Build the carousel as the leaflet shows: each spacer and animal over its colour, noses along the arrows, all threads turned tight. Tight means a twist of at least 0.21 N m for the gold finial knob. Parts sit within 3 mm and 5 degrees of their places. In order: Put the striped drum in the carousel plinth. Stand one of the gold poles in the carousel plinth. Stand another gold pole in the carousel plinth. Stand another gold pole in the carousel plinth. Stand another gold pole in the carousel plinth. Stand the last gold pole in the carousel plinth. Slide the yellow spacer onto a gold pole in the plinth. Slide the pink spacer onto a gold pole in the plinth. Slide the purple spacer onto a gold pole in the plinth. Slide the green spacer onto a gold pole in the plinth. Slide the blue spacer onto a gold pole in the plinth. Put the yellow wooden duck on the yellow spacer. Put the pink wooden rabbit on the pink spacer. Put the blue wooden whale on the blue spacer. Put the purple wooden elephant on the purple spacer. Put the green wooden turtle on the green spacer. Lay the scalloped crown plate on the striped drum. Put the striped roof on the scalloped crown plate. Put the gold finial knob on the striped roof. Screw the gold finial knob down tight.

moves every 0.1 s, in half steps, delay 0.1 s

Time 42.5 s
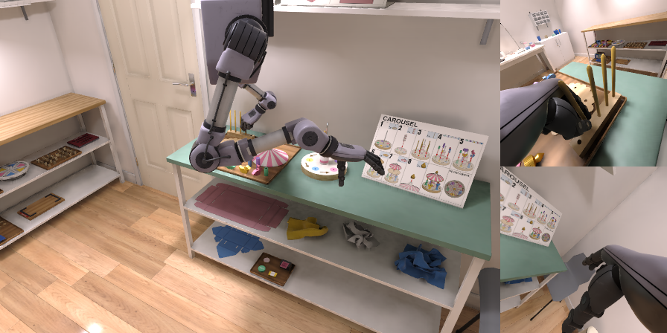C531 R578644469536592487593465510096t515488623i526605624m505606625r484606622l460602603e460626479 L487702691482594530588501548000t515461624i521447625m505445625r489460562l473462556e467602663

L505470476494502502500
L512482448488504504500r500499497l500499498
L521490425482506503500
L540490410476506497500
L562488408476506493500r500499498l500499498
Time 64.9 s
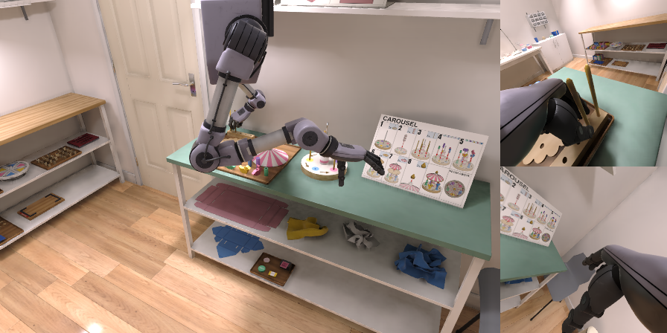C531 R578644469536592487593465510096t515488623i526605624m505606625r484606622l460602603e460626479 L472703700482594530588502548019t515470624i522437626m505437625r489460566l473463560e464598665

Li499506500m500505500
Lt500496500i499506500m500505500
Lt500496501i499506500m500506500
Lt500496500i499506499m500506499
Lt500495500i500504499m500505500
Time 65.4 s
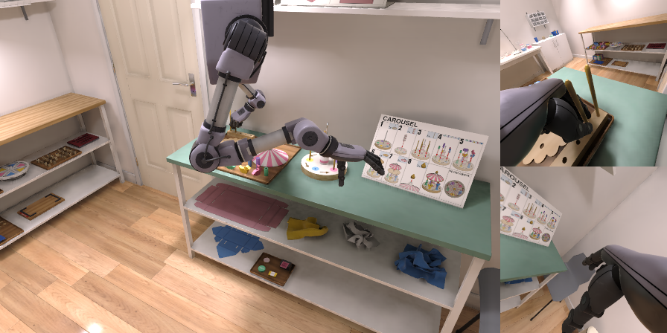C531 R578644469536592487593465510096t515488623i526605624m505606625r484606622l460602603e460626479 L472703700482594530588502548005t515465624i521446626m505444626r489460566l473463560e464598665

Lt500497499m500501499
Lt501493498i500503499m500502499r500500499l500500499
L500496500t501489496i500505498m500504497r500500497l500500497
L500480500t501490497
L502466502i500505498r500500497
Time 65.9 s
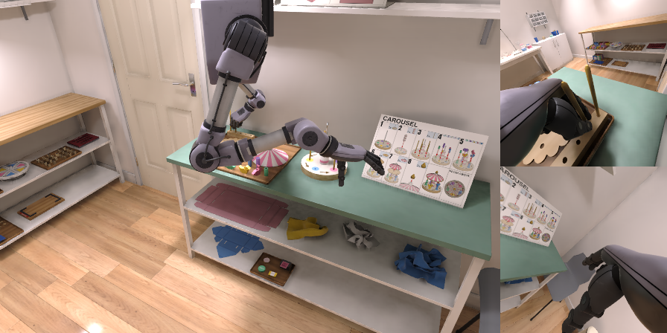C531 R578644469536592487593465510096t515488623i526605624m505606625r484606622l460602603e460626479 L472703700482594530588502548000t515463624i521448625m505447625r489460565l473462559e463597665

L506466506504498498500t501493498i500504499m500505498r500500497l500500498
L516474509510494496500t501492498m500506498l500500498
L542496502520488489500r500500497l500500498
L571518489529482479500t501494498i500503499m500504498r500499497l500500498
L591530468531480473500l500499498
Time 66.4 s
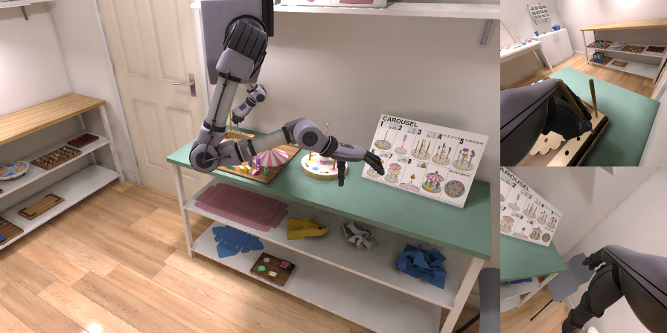C531 R578644469536592487593465510096t515488623i526605624m505606625r484606622l460602603e460626479 L477696702484591538586494551000t515462624i521449625m505447626r489460560l473462555e464589671

L602528456529482469500t501493498
L606520446521484465500t501492498i500504499m500504498r500499499l500499499
L607514438516488463500t500491497r500499499l500499499
L605510438506498462500l500499498
L601508438497504464500r500499499
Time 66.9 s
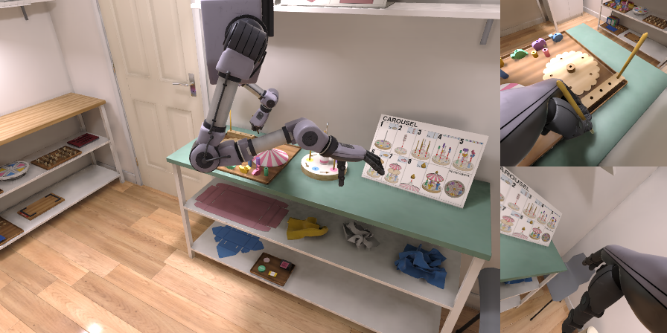C531 R578644469536592487593465510096t515488623i526605624m505606625r484606622l460602603e460626480 L505702690502582557569458559000t515462624i521449626m505447625r488458557l473461553e464602661

L604506442493498464500i500504498m500505497r500499499l500499499
L608506444493484464500
L606506446493470466500
L606506444491460468500t501493498i500503499m500504498
L598506446489454472500t501494498
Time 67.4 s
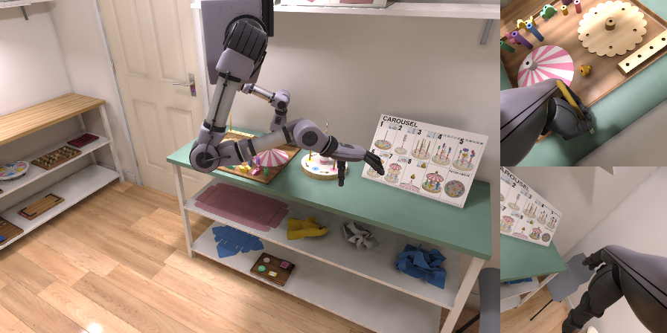C531 R578644469536592487593465510096t515488623i526605624m505606625r484606622l460602603e460626480 L535704675523580556544440567000t515462624i521449625m505447625r488457556l472460551e469613652

L594504446487450473500i500503499r500500501l500500501
L594500444483450475500r500501501
L594496444481450479500
L594492442479450481500t500493498
L599488436477450481500t500494498
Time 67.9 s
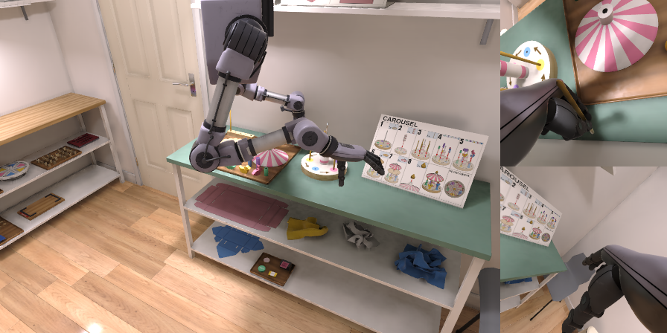C531 R578644469536592487593465510096t515488623i526605624m505606625r484606622l460602603e460626480 L560705660515582555495445584000t515462624i521449625m505447625r488458557l472460552e481623642

L599482434475450481500r500500501l500501501
L601476432473452483500
L597474434473458485500t501493498
L593472430471462487500m500505498r500500499l500500499
L575478417464466493500t501492498i500504499l500499499
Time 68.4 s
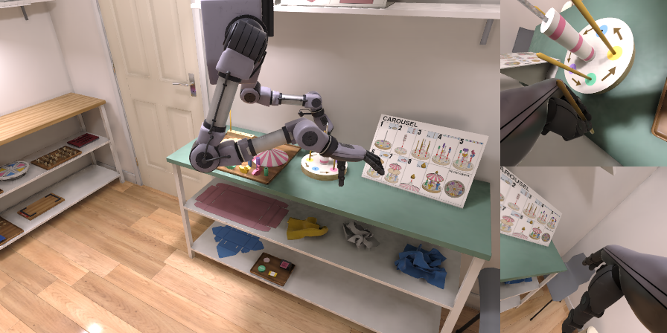C531 R578644469536592487593465510096t515488623i526605624m505606625r484606622l460602603e460626480 L588700642507592539449470581000t515463624i521449625m505447625r488458558l473461553e497629631

L554484404458472500500r500499498l500499498
L536488401454476508500
L524492411453476514500
L509494432457476518500
L498498450463476523500
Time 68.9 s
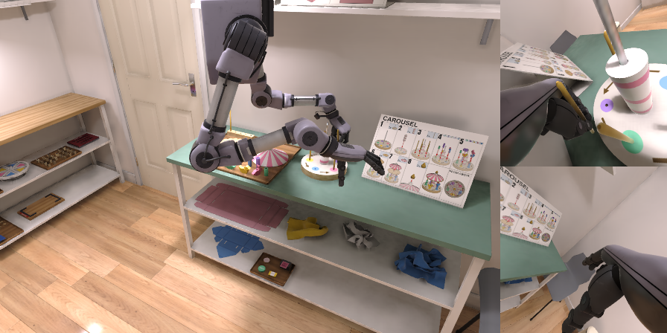C531 R578644469536592487593465510096t515488623i526605624m505606625r484606622l460602603e460626480 L602696616498600502428497569000t515463624i521449626m505447625r488457556l472460551e509631622

L493498468475482521500
L495498476481486517500t500493498
L496498488t500494498i500502499m500504498r500500501l500500501
L498500498496498502500r500501501
Lr500501502
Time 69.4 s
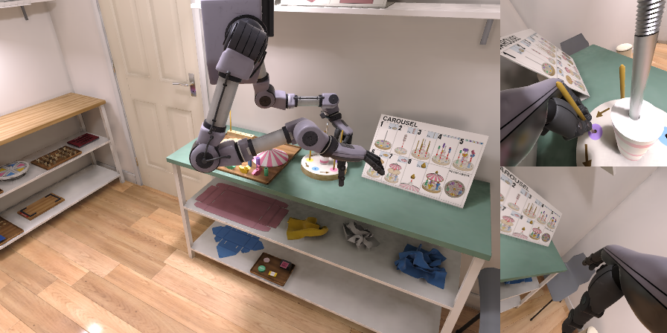C531 R578644469536592487593465510096t515488623i526605624m505606625r484606622l460602603e460626479 L600695606484596479418499558000t515463624i521449626m505447625r488457556l472460551e512631621

L500500502l500501501
hold
L498504496500500498500
L496508494500500496500i500503499
L496510494
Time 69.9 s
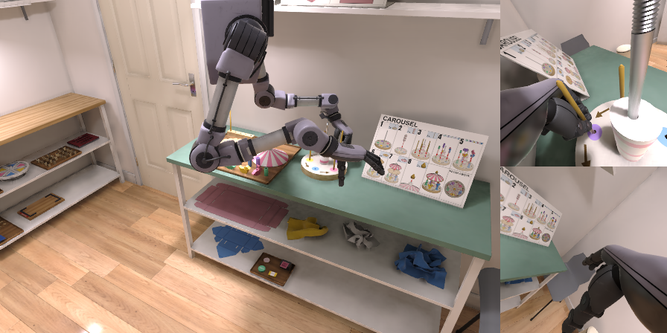C531 R578644469536592487593465510096t515488623i526605624m505606625r484606622l460602603e460626479 L600695605485596478418500558000t515463624i521449625m505447625r488458558l472461553e511631621

L498510498t500493498
L502510500r500500499
L500510500
hold
Lm500505498l500499499
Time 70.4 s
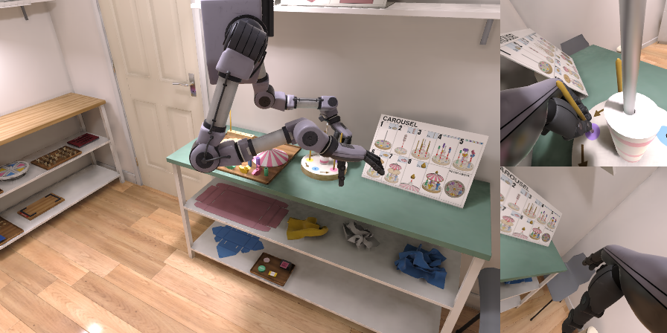C531 R578644469536592487593465510096t515488623i526605624m505606625r484606622l460602603e460626479 L600698605486596478418501558000t515463624i521449625m505447625r488458557l472461553e511631620

Lt500492498i500504499
hold
L500502502r500499499
L500510500500500498500i500504498m500505497
L500516500t501491497
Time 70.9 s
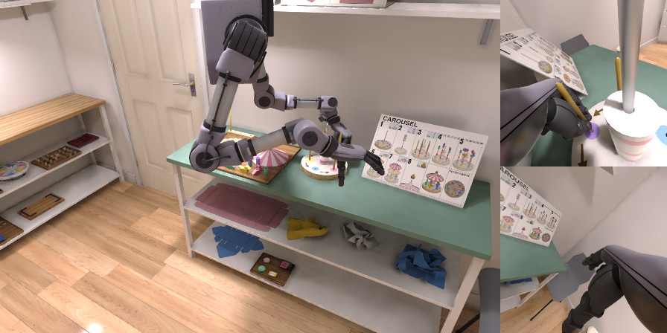C531 R578644469536592487593465510096t515488623i526605624m505606625r484606622l460602603e460626479 L600699605486596478418501558000t514463625i521449626m505447625r488458557l472460552e511631620

L500516500l500500499
L502512500t501493498i500502499m500504498
Lt500498500i500501500m500501500l500499500
L500502500t500501500i500500501m500500501l500500501
Lm500499500
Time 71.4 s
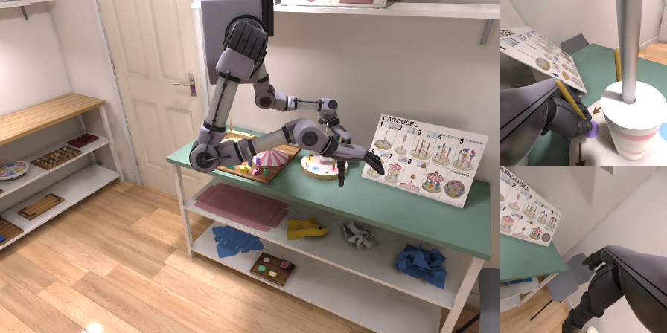C531 R578644469536592487593465510096t515488623i526605624m505606625r484606622l460602603e460626479 L600701605486597478418502558000t515463625i521449626m505447625r488457556l472460551e512631620

Lt500501500i500500499m500499500
Lt500501500i500496501m500498500
Lt500502500i501495501m500496500
Lt500506499i501488499m500492500r500501503l500501502
Lt500507499i501486500m500492500r500502506l500501504
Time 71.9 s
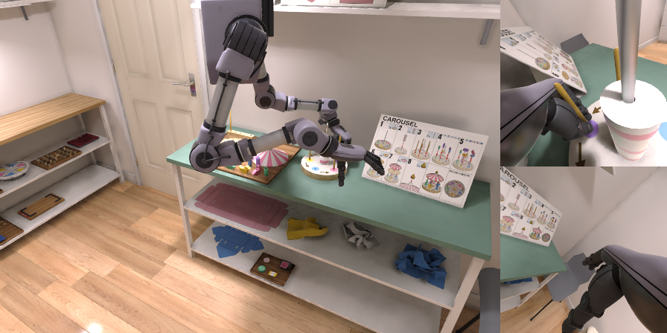C531 R578644469536592487593465510096t515488623i526605624m505606625r484606622l460602603e460626479 L600702605486597478418502558006t515467625i521448626m505444625r488457556l472460552e512631620

Lt500504500i501491500r500503507l500501505
Lt501500500i500496500r500502506l500501504
Lt500497500l500501504
L500496500r500500502
L504478504l500501502
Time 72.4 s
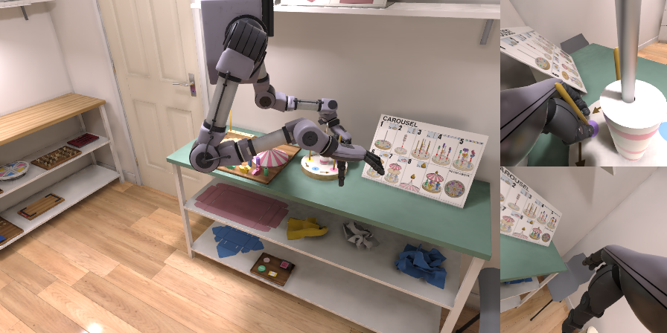C531 R578644469536592487593465510096t515488623i526605624m505606625r484606622l460602603e460626479 L600702605486597478418502558018t515470624i522437626m505437626r489460565l473462558e512631620

L506454512t500501500i500498500m500499500r500500501
L509434524500494500500t500505500i500495500m500496500
L507422536500486500500
L494416558500470502500
L477418577498454502500
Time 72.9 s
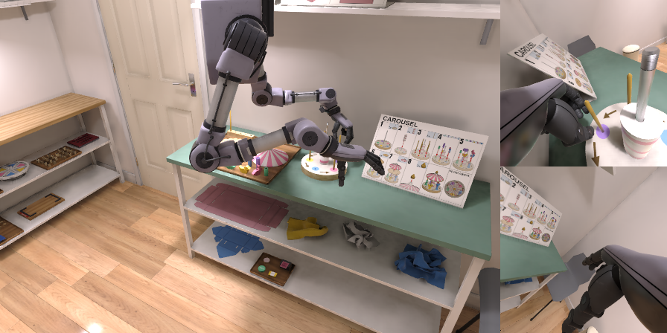C531 R578644469536592487593465510096t515488623i526605624m505606625r484606622l460602603e460626479 L601686611488597477414502551025t515473624i522433626m505434626r489460566l473463560e509630626

L450430590498446502500
L430450589498446502500
L414474587496446500500
L408498586496446500500
L409522584498446500500
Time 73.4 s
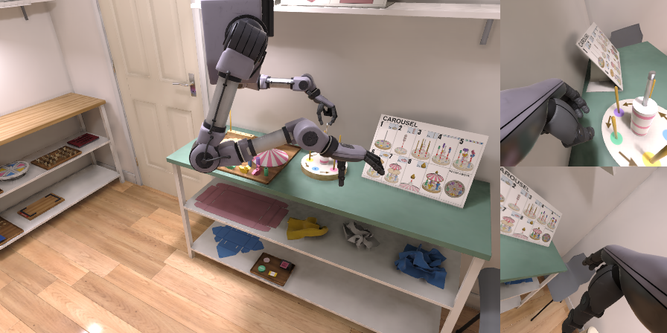C531 R578644469536592487593465510096t515488623i526605624m505606625r484606622l460602603e460626479 L585672635500596473400501504026t515474624i522433626m505433626r489460566l473463560e483617652

L413540583498446500500
L413554581498446498500
L413554577498446498500
L413532561498450500500
L418502541500456500500
